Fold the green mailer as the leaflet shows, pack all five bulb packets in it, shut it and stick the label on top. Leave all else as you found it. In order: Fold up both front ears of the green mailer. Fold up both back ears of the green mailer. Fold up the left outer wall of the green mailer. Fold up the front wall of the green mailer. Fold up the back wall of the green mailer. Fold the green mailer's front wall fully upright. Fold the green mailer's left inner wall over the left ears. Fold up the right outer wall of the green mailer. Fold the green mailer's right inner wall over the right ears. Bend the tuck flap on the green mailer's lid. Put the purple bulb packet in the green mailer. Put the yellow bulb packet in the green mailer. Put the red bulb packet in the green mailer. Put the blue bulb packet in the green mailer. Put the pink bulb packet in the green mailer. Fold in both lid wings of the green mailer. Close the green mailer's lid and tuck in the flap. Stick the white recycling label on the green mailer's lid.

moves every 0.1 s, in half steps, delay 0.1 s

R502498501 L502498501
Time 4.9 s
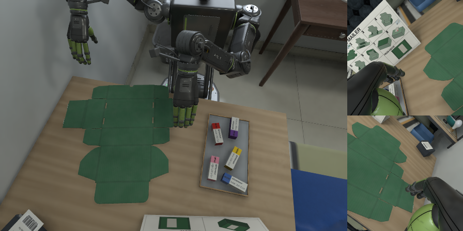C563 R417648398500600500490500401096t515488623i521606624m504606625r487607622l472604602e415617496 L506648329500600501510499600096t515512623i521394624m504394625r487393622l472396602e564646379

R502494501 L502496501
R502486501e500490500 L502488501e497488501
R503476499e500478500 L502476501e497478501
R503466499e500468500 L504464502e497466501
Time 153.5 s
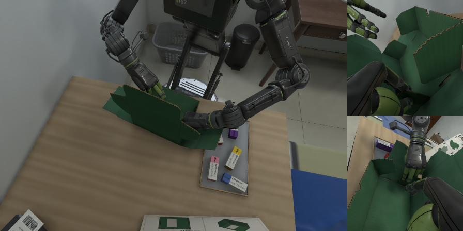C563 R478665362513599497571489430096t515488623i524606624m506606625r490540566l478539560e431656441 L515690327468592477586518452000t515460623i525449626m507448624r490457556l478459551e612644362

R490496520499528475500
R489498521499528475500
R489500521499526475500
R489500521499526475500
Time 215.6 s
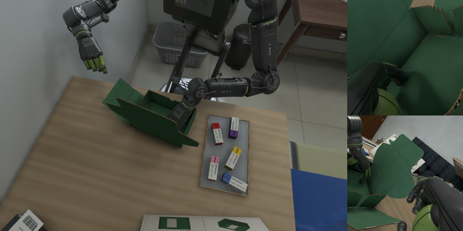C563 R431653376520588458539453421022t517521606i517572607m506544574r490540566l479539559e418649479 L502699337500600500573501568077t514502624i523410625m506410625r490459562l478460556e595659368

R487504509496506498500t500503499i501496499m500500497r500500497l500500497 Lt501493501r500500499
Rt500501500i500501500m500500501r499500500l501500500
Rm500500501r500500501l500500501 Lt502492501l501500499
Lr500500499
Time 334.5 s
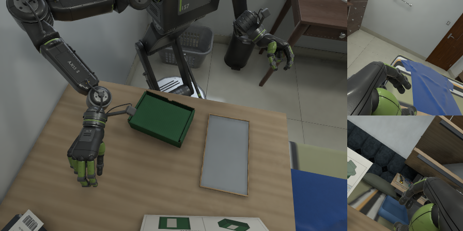C563 R443640271499572430488431429032t515524624i524570625m506570626r490540566l478539560e402590373 L604643374514542410401500485031t515476625i523430625m506430625r490460566l479461559e593671470

R392490484496524498500
R393490482496524498500
R393490482495526497500
R393492482495526497500
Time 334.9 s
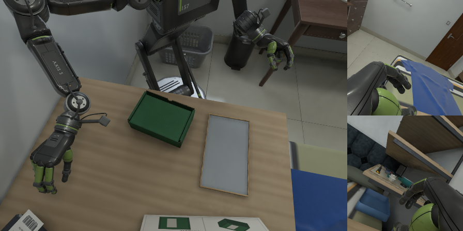C563 R419639266488570429474429434032t515524624i524570625m506570626r490540566l478539560e401585375 L604643374514542410401500485031t515476625i523430625m506430625r490460566l479461559e593671470

R393492482495524497500
R401492484497522496500
R437494491499516497500
hold
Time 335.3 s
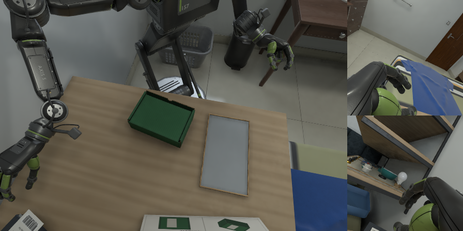C563 R396637262478568430461428442032t515524624i524570625m506570626r490540566l478539560e401586375 L604643374514542410401500485031t515476625i523430625m506430625r490460566l479461559e593671470

R501496503
R504496502499500502500
hold
R501498503
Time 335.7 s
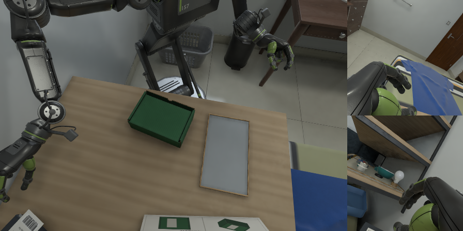C563 R396637262477568430460428443032t515524624i524570625m506570626r490540566l478539560e401586375 L604643374514542410401500485031t515476625i523430625m506430625r490460566l479461559e593671470

R501498503
R501506503e500510500 L501506503e498508499
R501518503e500524500 L501520503e498522499
R501534503e500538500 L501536503e498536499
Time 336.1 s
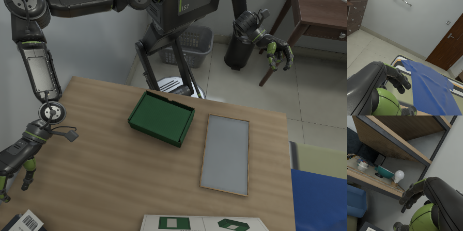C563 R396639262477568430461428443032t515524624i524570625m506570626r490540566l478539560e401587375 L604645374514542410401500485031t515476625i523430625m506430625r490460566l479461559e593672470

R501544503e501548498 L501548503e498544504
R502550501e501552498 L502552501e497546505
R504544502e501548498 L502546501e499544502
R504540502e501544498 L501542503e498542499
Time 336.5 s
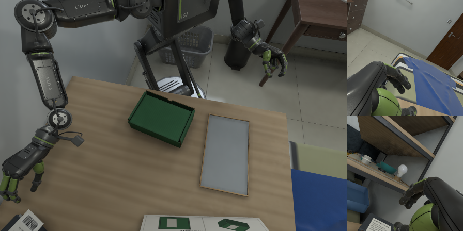C563 R395649262477568430460428443032t515524624i524570625m506570626r490540566l478539560e401596375 L604655374514542410401500485031t515476625i523430625m506430625r490460566l479461559e592680471

R501538503e500542500 L501540503e499542497
R501538503e500542500 L502540501e499542497
R502536501e500542500 L502538501e499542497
R502536501e500542500 L502538501e499542497
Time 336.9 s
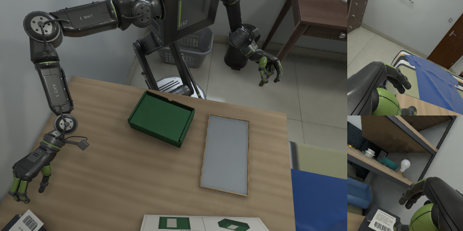C563 R396659262477568430461428443032t515524624i524570625m506570626r490540566l478539560e401608375 L604665374514542410401500485031t515476625i523430625m506430625r490460566l479461559e592691471

R502536501e500542500 L501538503e500542496
R502526501e499536502 L501528503e502540487
R502512501 L502512501e502524487
hold
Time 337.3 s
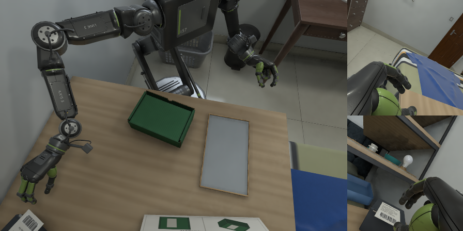C563 R396665262477568430460428443032t515524624i524570625m506570626r490540566l478539560e401614375 L604671374514542410401500485031t515476625i523430625m506430625r490460566l479461559e593698470

hold
hold
hold
R497524492493500505500
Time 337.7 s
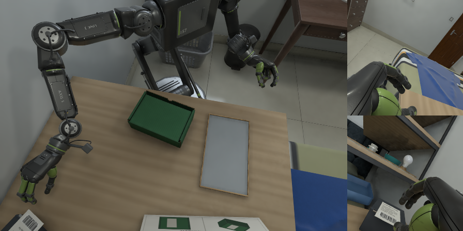C563 R396665262477568430460428443032t515524624i524570625m506570626r490540566l478539560e401615375 L604671374514542410401500485031t515476625i523430625m506430625r490460566l479461559e593699470

R495550482486500511500
R496564476483498512500
R495558478483498512500
R499536488 L502500501
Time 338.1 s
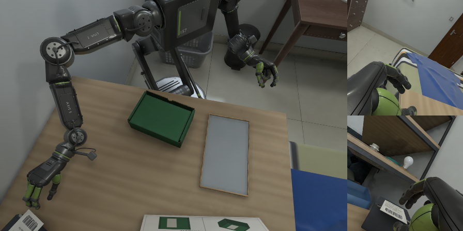C563 R394675258473559424466420450032t515524624i524570625m506570626r490540566l478539560e403625371 L604671374514542410401500485031t515476625i523430625m506430625r490460566l479461559e593699470

R501510498495500502500
hold
hold
hold
